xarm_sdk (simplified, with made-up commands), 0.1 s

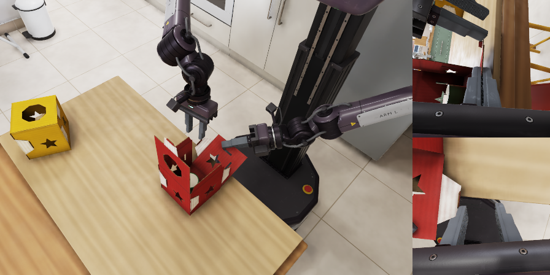R 375 -107 801, 11 10 -99, 16 -98 -8, 36. L 347 -10 804, 71 -64 -28, -37 0 -93, 1. Base. Camera 763 289 1495, -45 -41 -79, -72 70 5
right.set_servo_cartesian([375.4, -107.4, 801.1, -175.3, -7.1, 8.4])
right.set_gripper_position(277)
left.set_servo_cartesian([346.9, -10.1, 804.3, -107.0, -13.5, -128.0])
left.set_gripper_position(5)
base.move(0.0, 0.0, 0.0)

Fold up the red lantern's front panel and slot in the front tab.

right.set_servo_cartesian([377.4, -108.7, 805.5, -172.4, -13.4, 14.4])
left.set_servo_cartesian([355.2, -9.8, 817.8, -114.1, -19.1, -126.3])
left.set_gripper_position(1)
